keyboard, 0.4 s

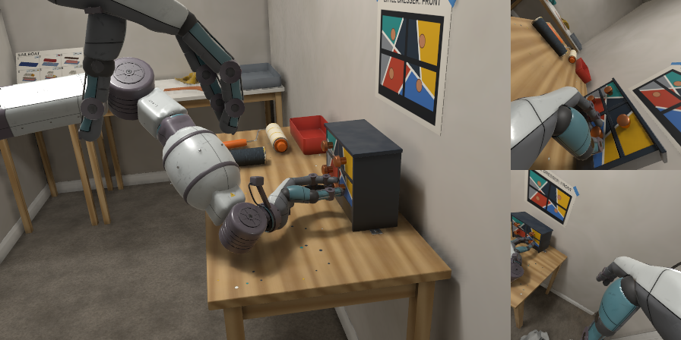R -110 122 458, 0 100 0, 99 0 10, 119, tips 21 -14 152, 30 130 154, 6 130 155. L 148 449 952, 99 0 11, 11 -10 -99, 20, tips 20 -37 153, 34 -77 155, 9 -77 154. Base. Camera 536, -3 38 93, 100 7 0

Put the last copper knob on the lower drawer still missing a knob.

L> a2 r1 k43 l5 z11 thumb 0 6 0 index 0 -7 0 middle 0 -6 0
